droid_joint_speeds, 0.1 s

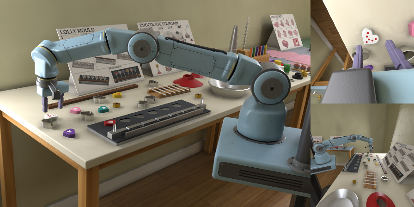R joints -8 73 -1 35 -26 81 14, 787 94 829, 7 -4 -100, -47 -88 0, 50. Torso joints 491. Base. Camera 145 1149 1303, 22 -91 -34, -96 -26 7

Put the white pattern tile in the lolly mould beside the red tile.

[0.00, 0.02, 0.00, -0.04, -0.01, 0.03, -0.01, 0.30, -0.001, 0.000, 0.000, 0.00]
